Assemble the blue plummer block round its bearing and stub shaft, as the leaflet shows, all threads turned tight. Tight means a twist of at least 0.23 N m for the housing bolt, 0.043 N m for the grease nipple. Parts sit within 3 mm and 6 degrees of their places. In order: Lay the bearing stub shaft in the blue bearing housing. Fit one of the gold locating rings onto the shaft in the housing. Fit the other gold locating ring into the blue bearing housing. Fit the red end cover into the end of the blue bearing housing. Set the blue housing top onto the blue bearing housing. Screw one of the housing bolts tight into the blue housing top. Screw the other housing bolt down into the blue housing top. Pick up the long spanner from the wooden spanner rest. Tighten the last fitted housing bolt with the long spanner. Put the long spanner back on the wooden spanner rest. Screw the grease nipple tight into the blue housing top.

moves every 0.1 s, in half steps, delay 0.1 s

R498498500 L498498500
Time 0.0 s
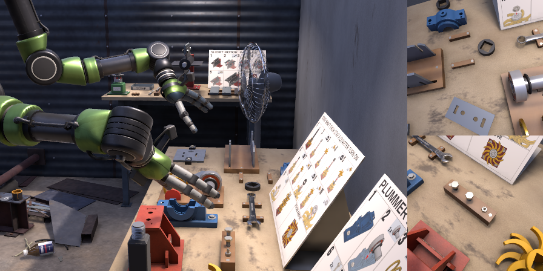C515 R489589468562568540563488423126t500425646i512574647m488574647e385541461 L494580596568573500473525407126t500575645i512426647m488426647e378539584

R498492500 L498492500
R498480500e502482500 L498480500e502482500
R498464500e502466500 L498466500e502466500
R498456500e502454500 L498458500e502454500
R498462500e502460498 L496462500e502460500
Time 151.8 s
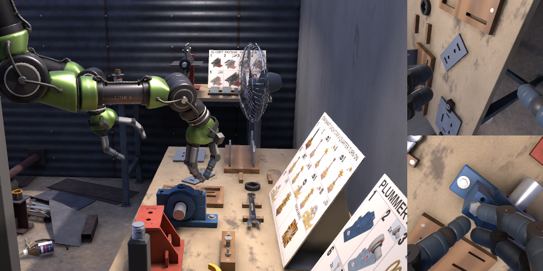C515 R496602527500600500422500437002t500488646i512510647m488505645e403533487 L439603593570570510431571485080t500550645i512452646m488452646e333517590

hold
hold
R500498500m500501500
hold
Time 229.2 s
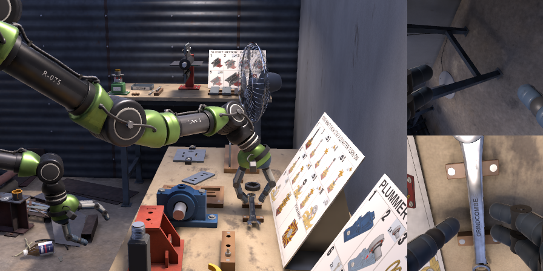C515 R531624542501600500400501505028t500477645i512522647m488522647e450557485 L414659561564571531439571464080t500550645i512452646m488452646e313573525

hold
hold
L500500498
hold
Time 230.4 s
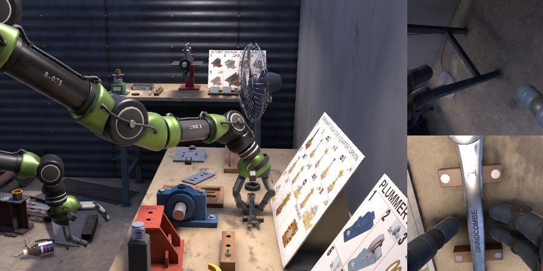C515 R531631542500600500400500505028t500477645i512522647m488522647e451556486 L414659561564571531439571464080t500550645i512452646m488452646e313574525

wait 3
Rt500502500i500498500m500498500
Rt500505500i500495500m500495500
Rm500495500
Rt500505500i500495500m500494500
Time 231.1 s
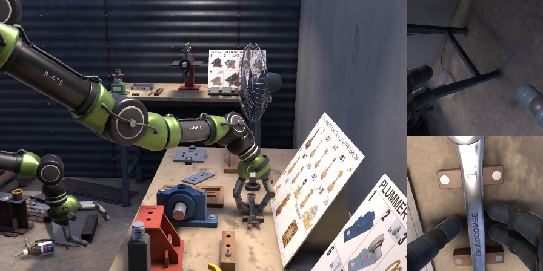C515 R531631541500600500400500505023t500480645i512519647m488519647e451555486 L414659561564571531439571464080t500550645i512452646m488452646e313574525

Rt500505500i500495500m500494500
Rt500505500i500495500m500494500
Rt500505500i500495500m500494500
Rt500504498i500496498m500496498
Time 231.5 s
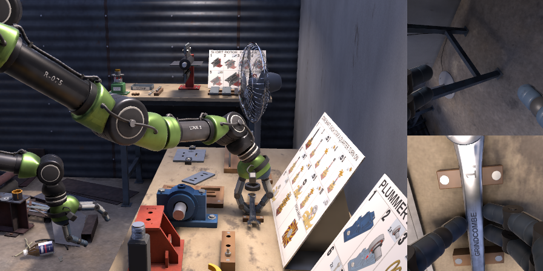C515 R531631541500600500400500505014t500484646i512515647m488514647e451555486 L414659561564571531439571464080t500550645i512452646m488452646e313574525

Rt500510495i500492496m500491496
Rt500516492i500487494m500487494
Rm500487494
Rt500516493i500487495m500486494
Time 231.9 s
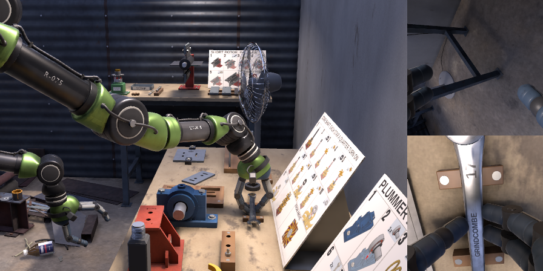C515 R531632541500600500400500505011t500486645i512514646m488513647e451555486 L414660561563571531439571464080t500550645i512452646m488452646e313574525

R498494500
R498492500
R498490500
R499490498
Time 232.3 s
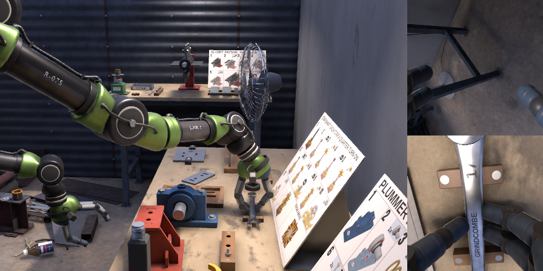C515 R531631542500600500400500505011t500486644i512514646m488513647e451556486 L414659561564571531439571464080t500550645i512452646m488452646e313574525

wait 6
R498496500
hold
hold
hold
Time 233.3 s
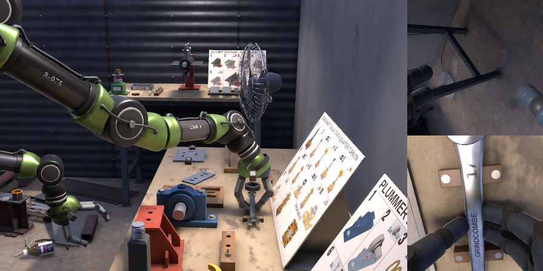C515 R531630542500600500400500505011t500486644i512514646m488513647e451556486 L414660561564571531439571464080t500550645i512452646m488452646e313574525

R499478498
R499460498
R494434500
R487416503500500502500
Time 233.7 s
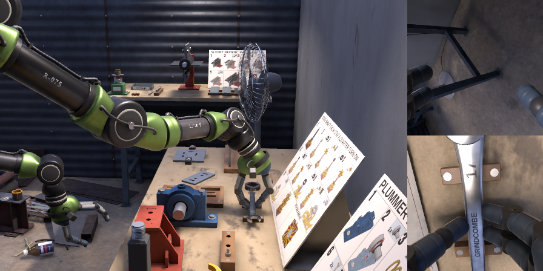C515 R531627542500600500400500505011t500486644i512514646m488513647e450557485 L414660561564571531439571464080t500550645i512452646m488452646e313574525

R475396508
R460386511499498504500
R439392520
R417408527497498503500
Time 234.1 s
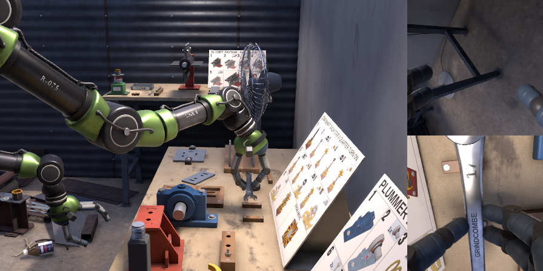C515 R527612543499600500400499505011t500486644i512514646m488513647e448560485 L414660561564571531439571464080t500550645i512452646m488452646e313574525

R394438535497498503500t500515494
R381466540497498503500
R376496543499498504500
R380518542499498504500
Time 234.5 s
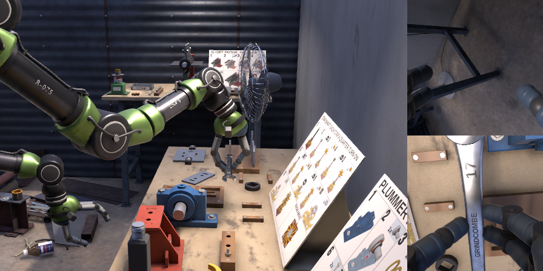C515 R512603549498600499400498504011t500486645i512514646m488513647e441564486 L414660561564571531439571464080t500550645i512452646m488452646e313574525

R401530533499498504500
R426534525
R455526514
hold
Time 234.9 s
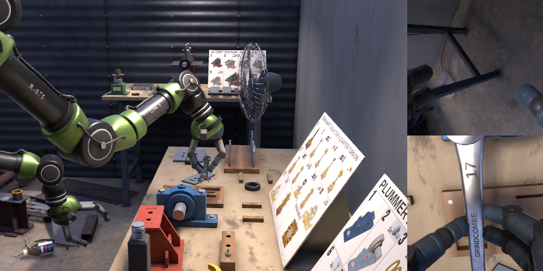C515 R497607554496600498400496503011t500486645i512514646m488513647e433568487 L414660561564571531439571464080t500550645i512452646m488452646e314574525

hold
hold
hold
R495510495498498500500
R493520494
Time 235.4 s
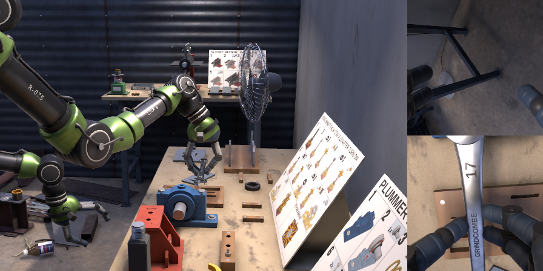C515 R495609555496600498400496503011t500486645i512514646m488513647e431569487 L414660561564571531439571464080t500550645i512452646m488452646e314574525

R494522492
R498514493
R501506488
R502500482
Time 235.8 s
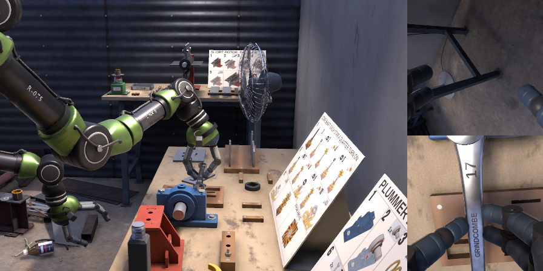C515 R495612554496600497400496502011t500486645i512514646m488513647e431570486 L414660561564571531439571464080t500550645i512452646m488452646e314574525

R503498478
R504498476
R504498476
R503498478
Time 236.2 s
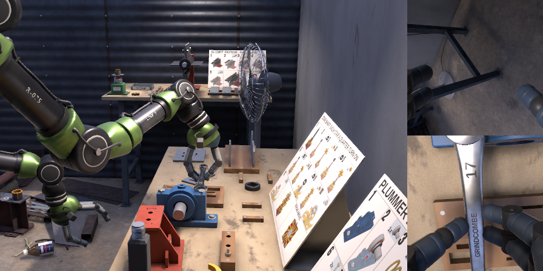C515 R496612551496600497400496502011t500486645i512514646m488513647e430571484 L414660561564571531439571464080t500550645i512452646m488452646e314574525

hold
R500498490
hold
R499498496
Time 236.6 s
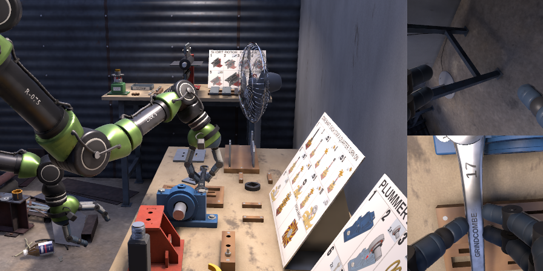C515 R496612549496600497400496502011t500486645i512514646m488513647e430572483 L414660561564571531439571464080t500550645i512452646m488452646e314574525

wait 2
R507498498498512500500
R517498496500524500500
R526496496500534500500
R530496495500538500500
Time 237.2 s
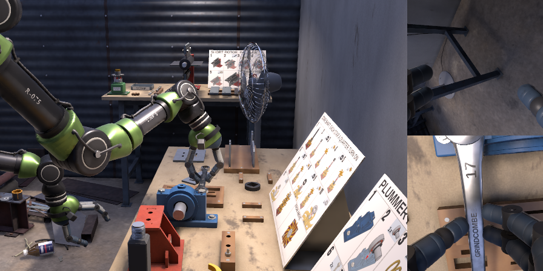C515 R497612549496600497400496506011t500486645i512514646m488513647e431572483 L414659561564571531439571464080t500550645i512452646m488452646e314574525

R531496493500538500500
R529496491500538500500
R529498491500538498500
R528496488500538498500t500514494i500486494m500485493
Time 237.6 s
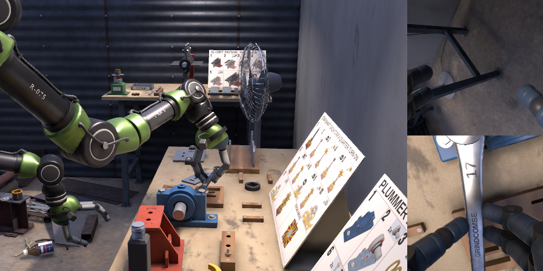C515 R502612548495600498404496526011t500486644i512514646m488513647e435568486 L414660561564571531439571464080t500550645i512452646m488452646e314574525

R521498491500528498500
hold
hold
hold
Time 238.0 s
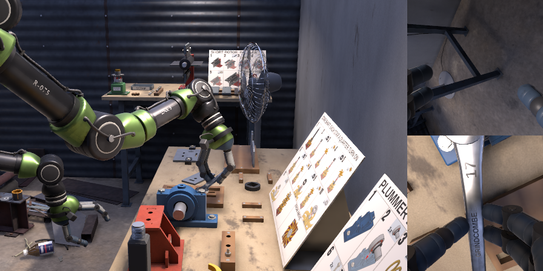C515 R505612547495600499409496542011t500486644i512514646m488513647e438565488 L414660561564571531439571464080t500550645i512452646m488452646e314574525

hold
R507498496500510500500
R515496491500518500500
R519496488500526500500
